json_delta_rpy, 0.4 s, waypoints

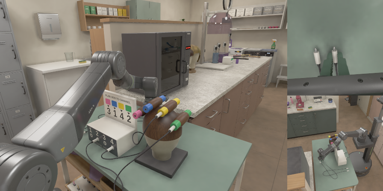R 761 244 833, 0 0 -100, -86 -51 0, 10. Base. Camera 37 -359 1327, 70 63 -34, 67 -75 -3

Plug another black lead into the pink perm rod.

{"arm": {"position": {"x": -34.7, "y": -36.5, "z": 108.0}, "rotation": {"roll": 0.0, "pitch": -0.1, "yaw": 21.2}, "grip": 0.00}, "base": {"forward": 0.2, "left": 0.0, "turn_left": 0.0}}
